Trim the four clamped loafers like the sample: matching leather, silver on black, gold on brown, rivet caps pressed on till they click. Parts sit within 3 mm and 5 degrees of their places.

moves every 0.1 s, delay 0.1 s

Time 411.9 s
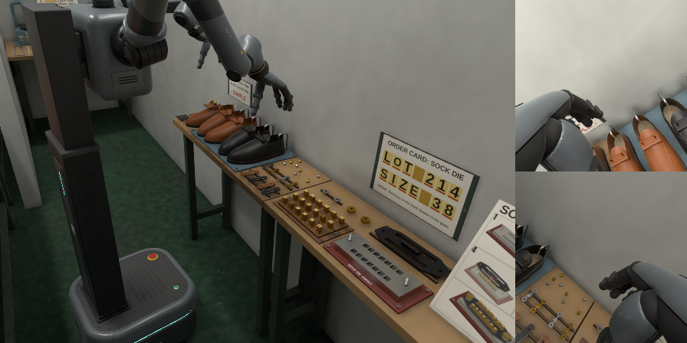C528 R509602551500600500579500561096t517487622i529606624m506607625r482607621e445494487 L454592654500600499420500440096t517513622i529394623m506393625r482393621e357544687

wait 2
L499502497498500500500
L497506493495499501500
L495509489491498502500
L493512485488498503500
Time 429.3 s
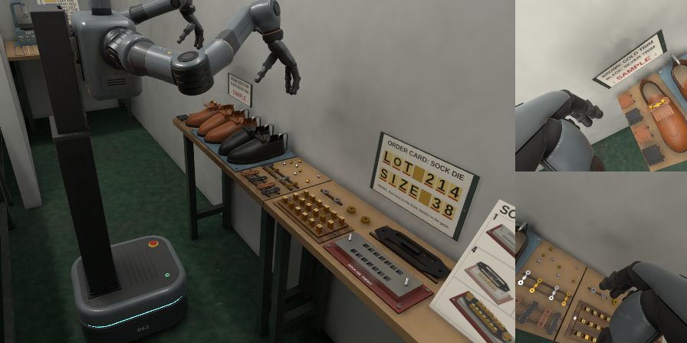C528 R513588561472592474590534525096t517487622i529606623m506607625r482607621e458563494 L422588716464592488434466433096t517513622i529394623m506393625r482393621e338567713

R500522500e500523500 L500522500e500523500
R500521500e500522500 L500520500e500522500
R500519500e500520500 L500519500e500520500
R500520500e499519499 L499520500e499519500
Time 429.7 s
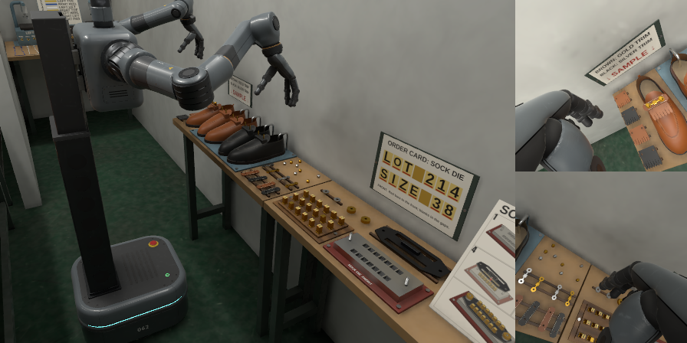C528 R513597561472593474590534525096t517487622i529606623m506607625r482607621e458572494 L422597716464593488434466433096t517513622i529394623m506393625r482393621e338576713

R500521500e499521499 L499521500e500521500
R499522500e500522500 L500522500e500522500
R500520500e500521500 L500520500e501521500
R500520500e500521500 L500520500e500520500
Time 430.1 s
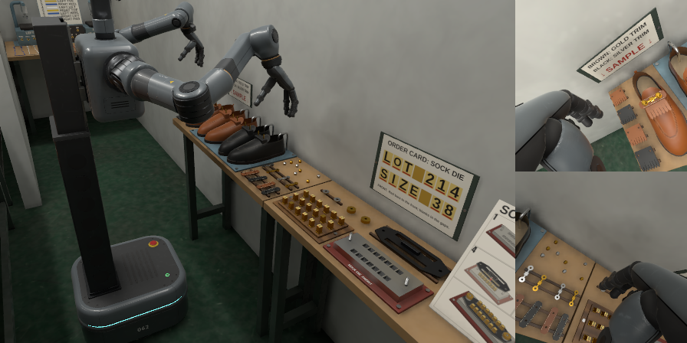C528 R513606561472593474590534525096t517487622i529606623m506607625r482607621e458581494 L422606716464592488434466433096t517513622i529394623m506393625r482393621e338585713

R500519500e500520500 L500520500e500520500
R500520500e500520500 L500520500e500520500
R500520500e500520500 L500520500e500520500
R500520500e500520500 L500520499e500520500
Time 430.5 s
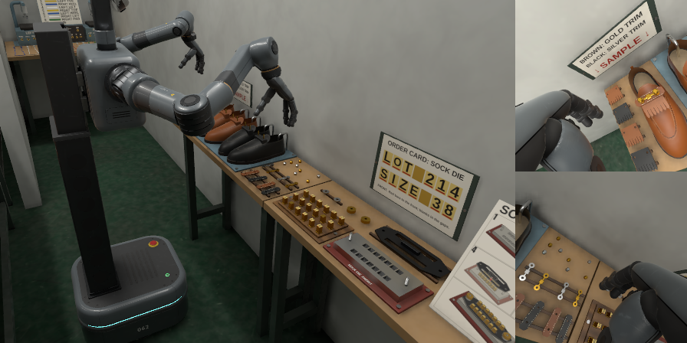C528 R513615561472593474590534525096t517487622i529606623m506607625r482607621e458590494 L422615716464593488434466433096t517513622i529394623m506393625r482393621e338594713

R500518500e500519500 L500519499e500519500
R500517500e500518500 L500517500e500518500
R500516500e500517500 L500516500e500517500
R499516500e499516499 L500516500e500516500
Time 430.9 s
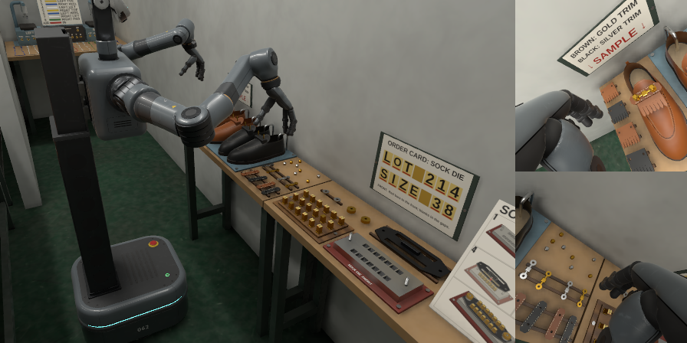C528 R513623562472593474590534526096t517487622i529606623m506607625r482607621e458598495 L422623716464593488434466433096t517513622i529394623m506393625r482393621e338602713

R499516499e499516499 L500516500e500516500
R500516499e500516500 L499515500e500516500
R500513500e501516501 L500513500e500515501
R500508501e501513502 L500509500e502513501
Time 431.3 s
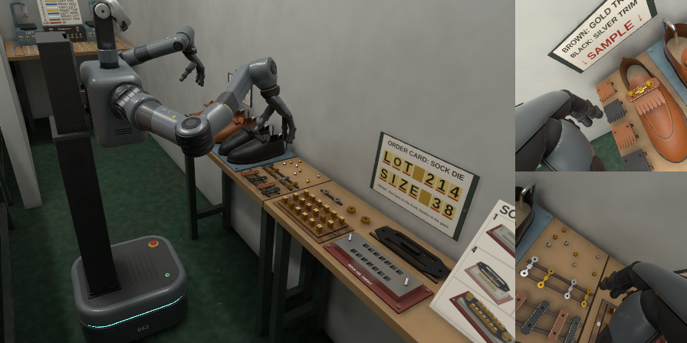C528 R513629561472592474590534525096t517487622i529606623m506607625r482607621e458603494 L422629715464592488434466433096t517513622i529394623m506393625r482393621e338607713

R500503500
hold
hold
hold
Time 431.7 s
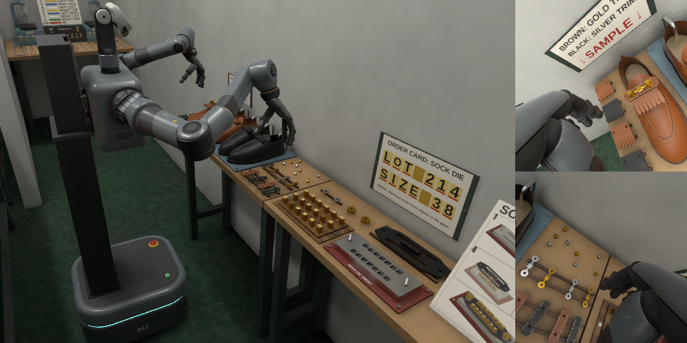C528 R513630561472593474590534525096t517487622i529606623m506607625r482607621e458606495 L422630716464593488434466433096t517513622i529394623m506393625r482393621e338610713

hold
hold
Lm500508500r500502501
R500500500 Lm500530495r502525501
Li500501500m500553475r505555485
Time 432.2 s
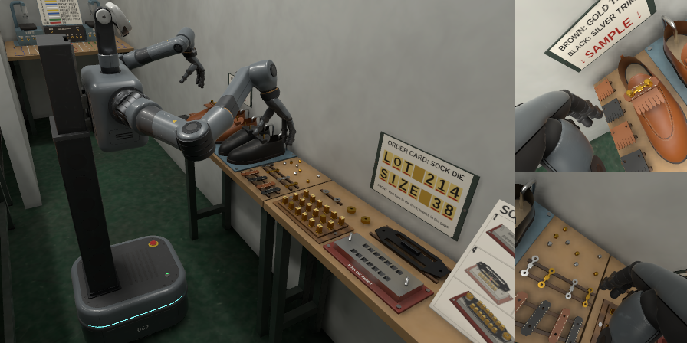C528 R513630561472592474590534525096t517487622i529606623m506607625r482607621e458606495 L422630716464592488434466433096t517513622i529394623m506395625r482393621e338610713

Lm500552455r504559459
Lm500531458r502537450
Lm500510475r500514465
Lr500503486
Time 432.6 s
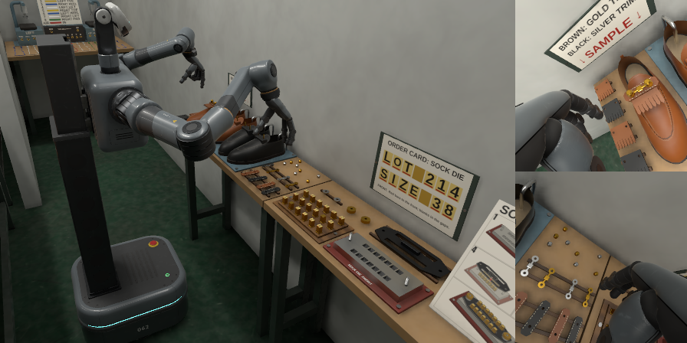C528 R513630561472592474590534525096t517487622i529606623m506607625r482607621e458606495 L422630716464592488434466433071t517513622i529395624m506455584r487458585e338610713

Lr500501494
Lm500500499r500500495
Rm500492500r500498500
Rm500470495r502475501
